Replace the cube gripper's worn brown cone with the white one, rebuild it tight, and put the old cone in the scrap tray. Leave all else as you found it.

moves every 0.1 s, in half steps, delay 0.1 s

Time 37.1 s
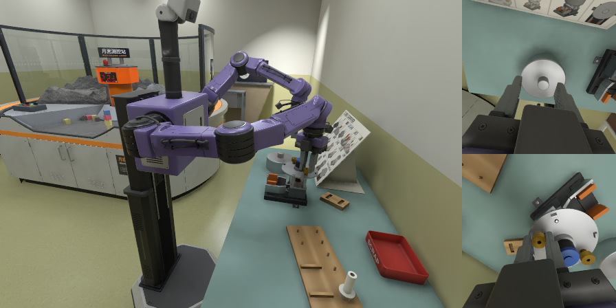C524 R568594427500600500423500564023e503549375 L575587504500600500476500403056e509508550

hold
hold
hold
R498500499500500500514
R498500499500500500505
hold
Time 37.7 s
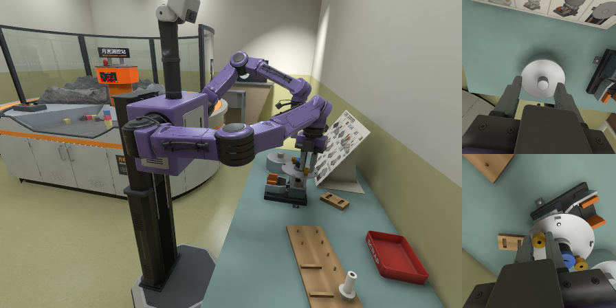C524 R568594427500600500416500555025e503551376 L575587504500600500476500403056e509508550

hold
R500500500500508500500
R500500500500548500500
R500500500500594500500e499474502
R500498500500626500500
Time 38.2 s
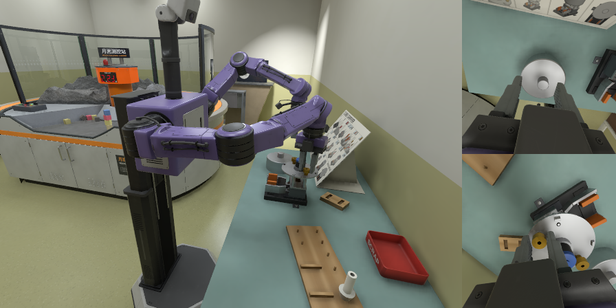C524 R568594427500600500427500568028e503548375 L575587504500600500476500403056e509508550

R500498500500636500500e494468501
R500500500501638498500
R500500500501638498500
R500500500500638500500e493460507
R500498500502638501500
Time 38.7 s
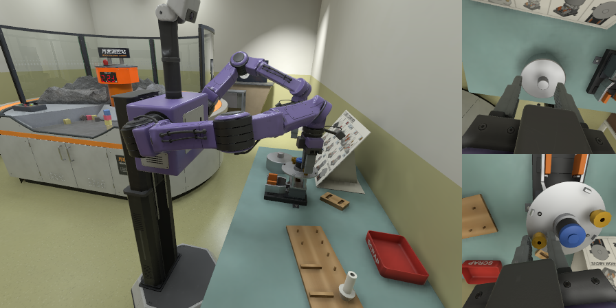C524 R568594427500600500513500599028e502542376 L575587504500600500476500403056e509508550

R500500500500638500500e493466510
R500498500500638500500
R499500502500638500500e492468512
R500498500500638500500
R500500500500638500500
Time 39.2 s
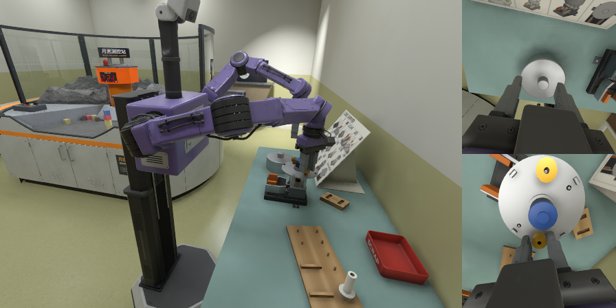C524 R568594427500600500594500534028e500533378 L575587504500600500476500403056e509508550

R500500500500638500500e490462522
R498500499500638500500
R497500501500638500500e490468522
R500498500500638500500
R500498500501638498500
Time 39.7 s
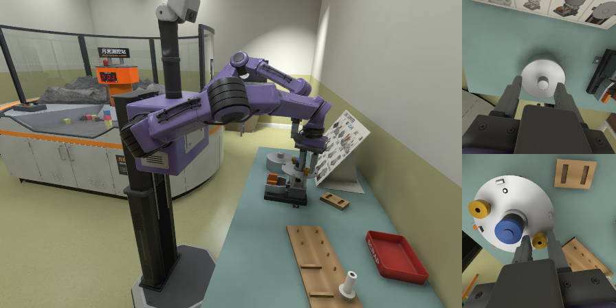C524 R568594427500600500574500432028e498525383 L575587504500600500476500403056e509508550

R500498500501638498500e489468531
R500500500500638500500
R500500500502638501500
R500498500500638500500e489474538
R500500500500638500500
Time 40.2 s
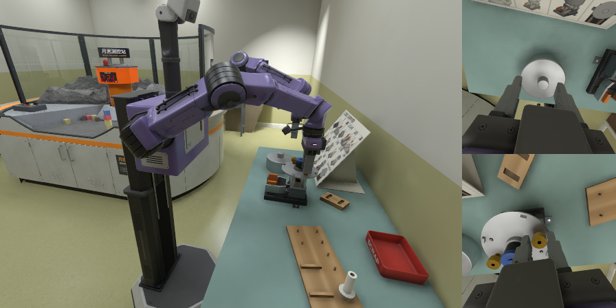C524 R568594427500600500474500403028e496518391 L575587504500600500476500403056e509508550

R500500500500630500500
R500500500500590500500
R500498500501544498472
hold
hold
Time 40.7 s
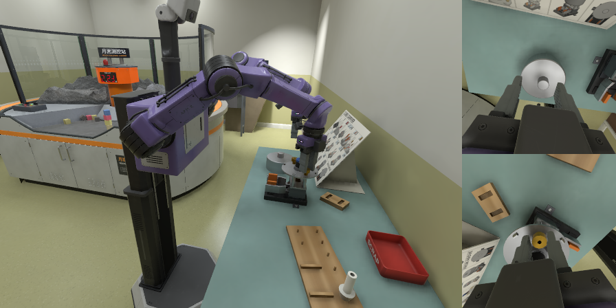C524 R568594427500600500411500454024e494514399 L575587504500600500476500403056e509508549

hold
R500500500500492500500
R500500500500452500500
R500500500500406500500e509516465
R500500500500374500500
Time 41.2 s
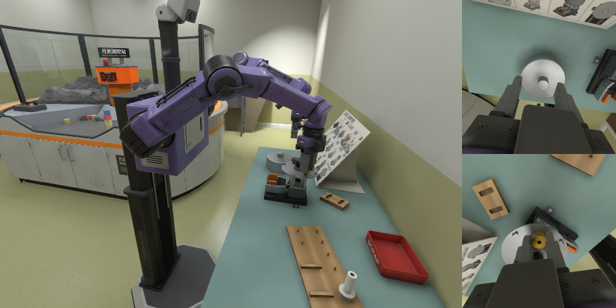C524 R568594427500600500420500441024e494514398 L575587504500600500476500403056e509508550

R500500500500364500500
R500500500500362500500e513528458
R500500500500362500500
R500500500500362500500
R500500500499362502500e512536467
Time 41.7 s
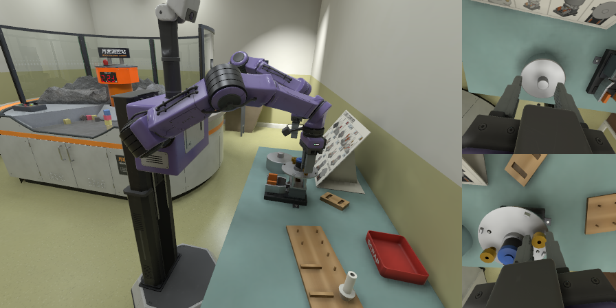C524 R568594427500600500513500401024e496519388 L575587504500600500476500403056e509508550

R500500500499362502500
R500500500500362500500
R500500500500362500500e511538473
R499500502500362500500
R499500502500362500500
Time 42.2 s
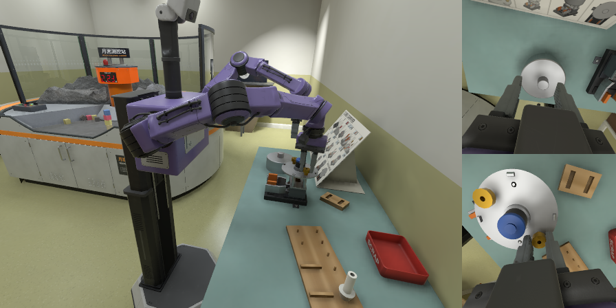C524 R568594427500600500594500466024e499527382 L575587504500600500476500403056e509508550

R499500502500362500500e509540480
R499500502500362500500
R499500502502362501500
R499500502502362501500e508538488
R499500502500360500500
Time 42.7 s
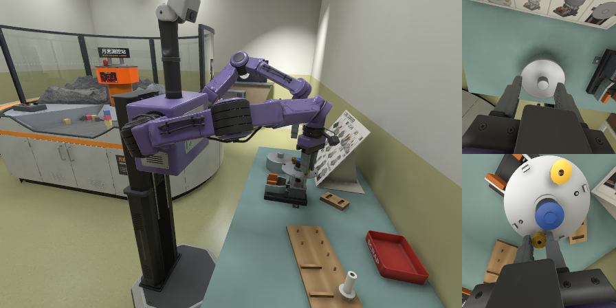C524 R569594427500600500574500568024e500535377 L575587504500600500476500403056e509508550

R497500501500360500500e510542492
R497500501500362500500
R497500501500362500500e509544497
R497500501500362500500
R498500499500362500500e507542500
